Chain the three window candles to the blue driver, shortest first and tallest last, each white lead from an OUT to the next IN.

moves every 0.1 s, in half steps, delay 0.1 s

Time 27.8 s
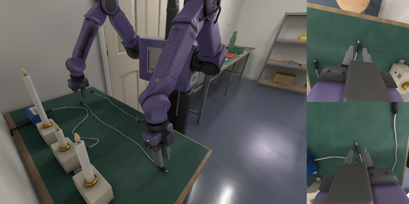C530 R391606438483597515565500576028e442484455 L510606329516598486434500425028e535488379

hold
hold
R500514500498492499500 L500514500500498500500
R500530500498484499500 L499530502
R500544500498482499500 L499542502e482526483
R500546500500486500500 L497544501500498500500e483526481
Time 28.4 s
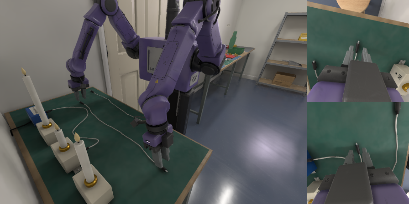C530 R391608438483598514562500578028e440484454 L510608329517598486435500424028e534489379

R500536500 L498534499e487520486
R500522500 L500522500e491514491
hold
hold
hold
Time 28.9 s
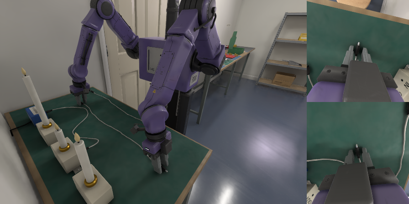C530 R391615438482598513557500582028e437488451 L510614329517598486436500424028e532493376

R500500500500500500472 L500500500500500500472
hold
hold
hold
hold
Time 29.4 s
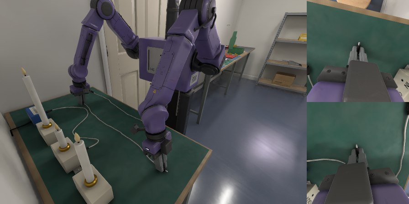C530 R391615438482598513557500582010e437488451 L510614329517598486436500424010e532493376

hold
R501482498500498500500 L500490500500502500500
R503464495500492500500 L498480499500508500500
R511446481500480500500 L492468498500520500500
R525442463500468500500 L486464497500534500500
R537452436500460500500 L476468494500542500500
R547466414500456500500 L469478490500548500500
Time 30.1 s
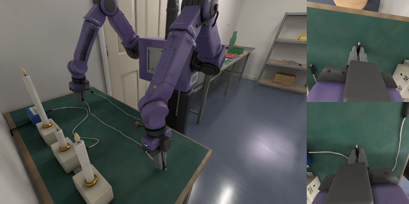C530 R392607435481598511549500587011e441484455 L509610329515598484428500430011e534491377

R555482396500454500500 L462490486500548500500
R561492390500454500500 L457496483500550500500
R563498386499454497500e514512474 L457500483500548500500e511512476
R563500386499454497500e508514473 L456500485500550500500e512514475
R564500384498454499500e505518471 L456500485500548500500e513514473
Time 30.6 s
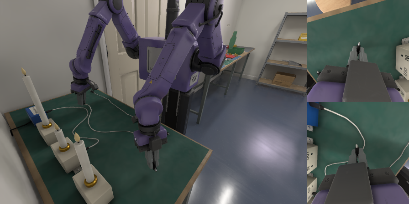C530 R403603414478597504518500598010e448483451 L501607326509598480408500460010e536491375

R564500384498452499500 L456500485500550500500
R564500384498452499500 L457500483500548500500
R563500386498454499500 L459500484500550500500
R563500386500454500500 L459500484499548502500
R563500386500454500500 L459500484499548502500
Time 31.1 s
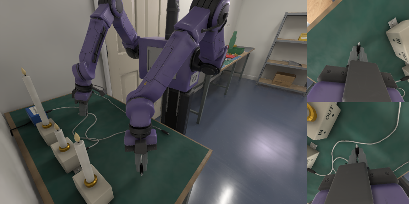C530 R417603390479598497483500599010e449487444 L492607323502598478400501495010e539494369

R559500389500454500500 L457498483499548502500
R554500393498454499500 L457500483500550500500
R542504402498454499500 L456500485500550500500
R531508414498454499500 L459502484500550500500e517536466
R517518432498454499500 L462502486500548500500
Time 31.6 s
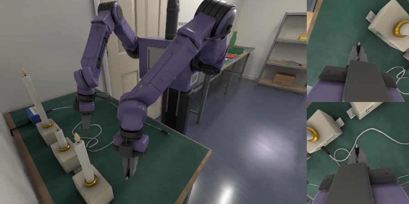C530 R429603366481598490451500587010e450496436 L482608319493598479405500532010e541499363

R508524448497454501500 L468504487500546500500
R500526466497460501500 L477504492500542500500
R495522479498468499500 L483504493500534500500
R494514490500480500500 L490500497499522502500
R496508495500490500500
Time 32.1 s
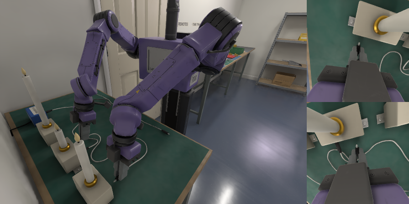C530 R431608355486598484427500568010e445505432 L476608317487598482420501561010e544506358

R498502499 L497500501
hold
L500500500
hold
hold
R494500494 L495498493503502499500
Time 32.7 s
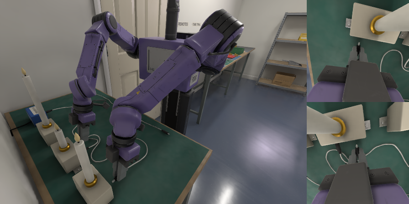C530 R430609355486598483424500565010e444506432 L475608317486597483423500564010e545507357

R488500489 L491498488
R485500485e486516497 L486500483
R485500485 L488502484
R485500485 L485500485
R485500485 L485498485
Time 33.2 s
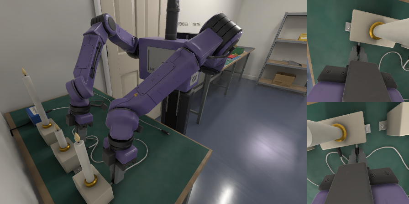C530 R428609352486598484424500565010e442508431 L473608314486598484424500565010e544509356

R486498483 L486500483
R483500481 L484500480
R480500478499500502500 L480500478
R477500476 L480500475
R479500477 L482500479
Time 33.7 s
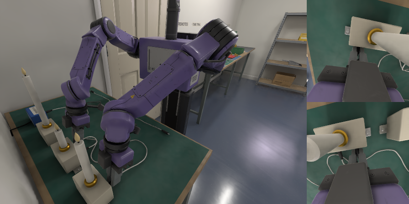C530 R427609351487598485423500564010e441512430 L472608312487598485424500565010e542513355

hold
R490500490 L491502488
R495500497 L496502495
R499500502 L498502499
R500500504 L499500502
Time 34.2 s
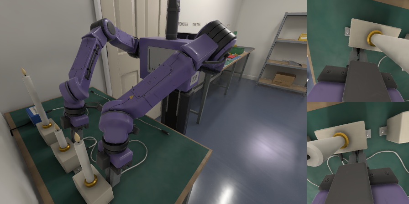C530 R426609350487598485423500564010e441512429 L471608312487598485424500565010e541513355

R501500503 L502500501
hold
L500500500
hold
hold
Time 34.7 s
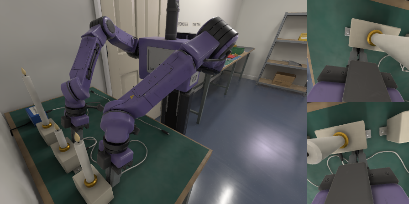C530 R426609350486598483423500564010e441510430 L471608312486598484424500565010e542511356

R501500503500500500518 L500500500500500500518
hold
hold
hold
R503492504 L504492505e507496499
R508478511 L509478512e517482502
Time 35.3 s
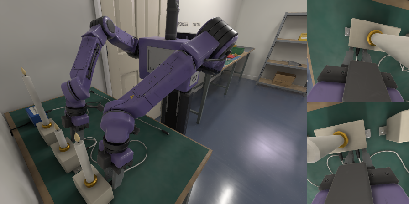C530 R426609350486598483423500564028e441510430 L471608312486598484424500565028e542511356

R512466527500506500500 L517466523500494500500e520466509
R512462545500518500500 L525462534500482500500e519450520
R501470569500528500500 L531472542500472500500
R484482587500536500500 L531482547500464500500
R469492602500540500500 L532492550500460500500
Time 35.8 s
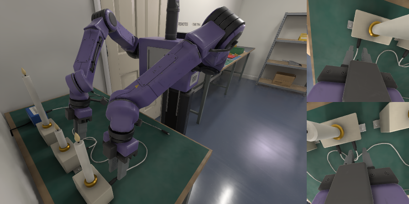C530 R428603357485598484429500570028e443502434 L475603317487598483419500559028e545504358

R460498615501544498500 L534498555500458500500
R456500624503544499500e506446551 L538500560501456498500
R458500630503544499500e506450551 L543500563501456498500
R460500631502542501500e509454550 L545500564501456498500
R460500631500542500500 L545500564500458500500
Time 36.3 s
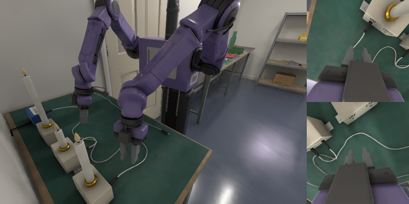C530 R420602381481598490453500588028e446489444 L483602329493598480405500531028e543493368

R460500631500542500500 L542500564500458500500
R459500633500544500500 L543500563500458500500e488464555
R459500633502544501500 L542500564500458500500
R460500631503544499500 L543500563501458498500
R458500630503542499500 L543500563501458498500
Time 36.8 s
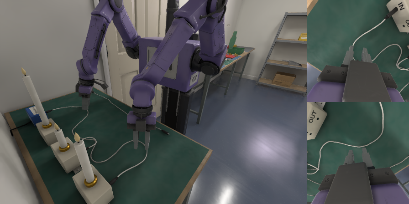C530 R412602409479598495484501599028e448481455 L492602342499598478400499500028e540484381

R458500630500542500500 L543500563501458498500
R457500632502542501500 L542500564500458500500
R460500631502542501500 L542498564500458500500
R458498630502544501500 L543500563500458500500
R458500630502544501500e480490544 L543502563502458501500e503484545
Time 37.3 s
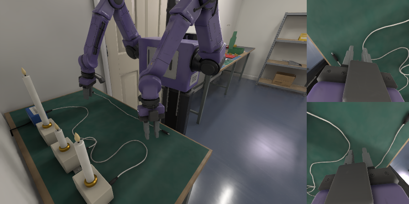C530 R403602437479598503515501599028e448476464 L501602356506598479405500469028e537479394

R458504630502544501500e476494544 L543506563502458501500e503488540
R461510629502542501500e470500538 L543508563502456501500e504490530
R465514622502542501500e470504529 L541512559501456498500e502494522
R470516609502542501500e471508520 L539516553501458498500e501496510
R476514589502538501500e473510512 L532516545501462498500e500500504
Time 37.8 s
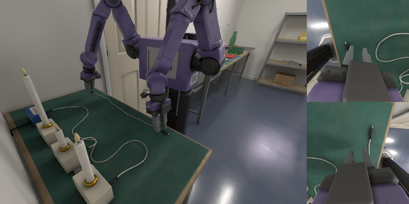C530 R395603464481598509546501589028e442475473 L511603369512598482420499440028e538476403

R483512568502532501500e478510506 L525514534500468500500
R487508545502524501500e486508501 L516508525500476500500
R493504526e492506498 L508506514
R496502511
R498500504500502500500
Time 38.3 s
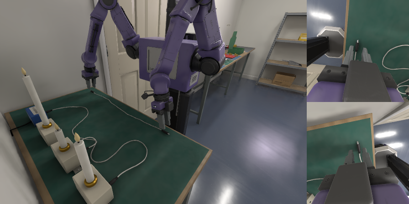C530 R391606478483598514564500577028e438477476 L516606376516598486435500424028e537476404

hold
hold
hold
hold
R503514499 L503514499500498500500
R503528499502500501500 L503530499
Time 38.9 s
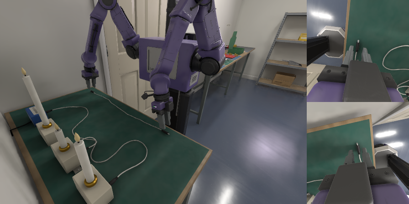C530 R391606479483598514565500576028e437477476 L516606377516598486435500424028e537476404

R503542499 L501542498
R498544499 L498544499
R500534500 L500534500
R500522500 L502522501e483514486
Le495506488
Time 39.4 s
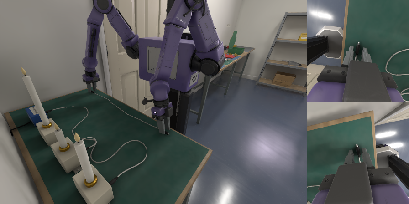C530 R391613479483597515565500576028e432482470 L516613376517598486436500423028e530481403

hold
L498500499
R500500500500500500472 L498500499500498500472
hold
hold
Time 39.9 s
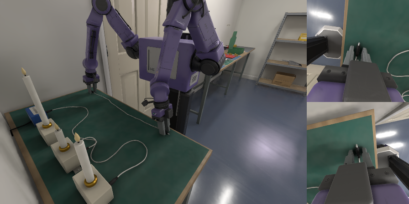C530 R391615479483597514565500576024e431483469 L516615376516598486436500423011e529482401

hold
hold
hold
R501482498500496500500 L500482500500504500500
R502464492500492500500 L498464499500508500500
R506448476500480500500 L490448490500520500500
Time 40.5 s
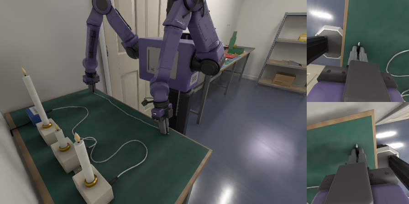C530 R391613479483597514564500577010e431482469 L516613376516598486436500424010e529481401

R513442455500468500500 L480444482500534500500
R520452422500456500500 L465452465500544500500
R524466394501452498500 L451466452500548500500
R528484374501450498500 L441482442500548500500
R530492363501450498500 L436492437500548500500e502516446
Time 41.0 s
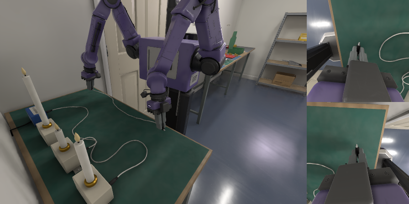C530 R395603465480597510542500591010e442476472 L509603370512598482418500443010e539476400

R532498360498450499500 L436498437500550500500e498522442
R533500358498450499500 L436500437500550500500e499526440
R533500358498450499500 L436500437500550500500e498528442
R533500358498450499500 L434500438500550500500e499530440
R531500357498450499500 L435500436499550502500e502532439
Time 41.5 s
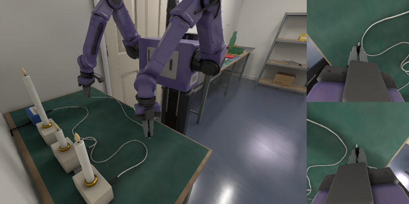C530 R401603435478597503506499600010e446477464 L496603357505598480403501477010e539481388

R531502357498450499500 L435500436499550502500e503536440
R533502358498450499500 L436500437499548502500e503540440
R533500358498450499500 L435500439497548501500e505544441
R529500361498452499500 L435500436497548501500e505548441
R524500365498452499500 L435500436500550500500
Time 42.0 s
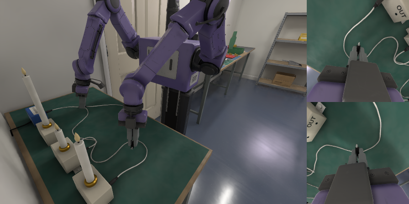C530 R408603405479598494470499595010e444482455 L481603344497598479401500513010e539489375

R514504375498450499500e458548465 L437502436500550500500
R503508387498450499500e450552470 L441508438500550500500
R492518407498450499500 L449518444499550502500
R485524428498452499500 L458524452499548502500
R482526449498458499500 L467526464499542502500
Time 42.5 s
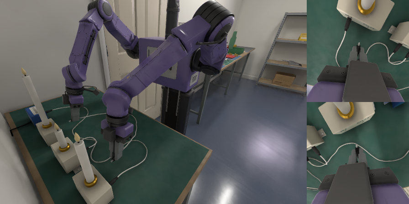C530 R409605380483598487437499578010e435492447 L469605331490598481413500549010e540501363

R483522468499468502500 L479522472499534502500
R488514484499478502500 L486514483499522502500
R494508494
L498502499500504500500
hold
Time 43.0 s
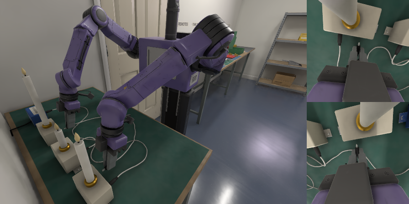C530 R407608375486598484423499564010e429500446 L465608326486598483424500565010e540510358

R500500500
hold
L500498500
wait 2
R494500494 L494500494500498500500
R488500489499500497500 L489500487
